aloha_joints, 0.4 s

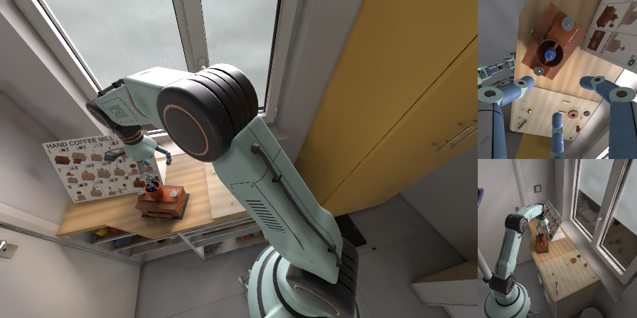R joints -29 33 76 -5 67 59, 509 270 256, 1 -5 -100, 88 -47 3, 75, tips 0 -47 147, 40 23 147, -38 22 147. Torso joints 315. Base. Camera 36 173 733, 57 -31 -76, -48 -88 0
[-0.513, 0.573, 1.335, -0.094, 1.175, 1.036, 0.53, 0.000, -0.047, 0.147, 0.040, 0.023, 0.147, -0.038, 0.022, 0.147, 0.315, 0.000, 0.000, 0.000]

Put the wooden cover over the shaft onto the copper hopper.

[-0.351, 0.573, 1.413, -0.076, 1.090, 0.923, 0.52, 0.000, -0.046, 0.147, 0.040, 0.023, 0.146, -0.039, 0.022, 0.147, 0.314, 0.000, 0.000, 0.000]
